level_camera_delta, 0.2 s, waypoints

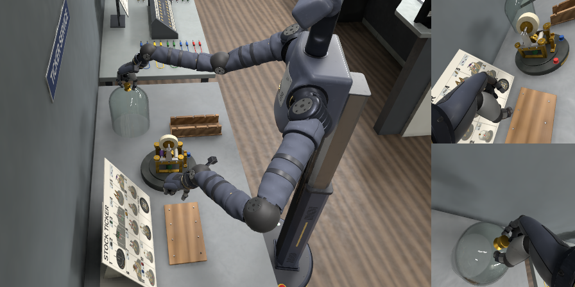R -322 1072 1435, 0 100 1, -97 -1 24, 25, tips 15 19 124, 15 75 126, 7 44 74, -10 40 66, -21 39 60. L -54 1138 883, 0 100 0, 83 0 -56, 23, tips 15 -20 124, 15 -73 126, 6 -44 74, -10 -40 66, -22 -39 59. Base. Camera 1311, 5 70 71, 100 -8 0

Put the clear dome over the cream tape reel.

R500500500500500500501t500500500i500500500m499500500r500500500l500500500 L500500500t499500500i500500500m500500499r500500500l500500500 B500500500
